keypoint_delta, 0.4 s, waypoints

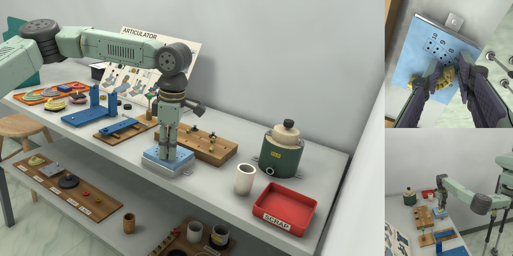R -20 402 686, 2 100 0, -13 1 -99, 26. Base. Camera 461, 5 43 90, 99 -10 0

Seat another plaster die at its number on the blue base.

R500492500501499504499499495 B500500500
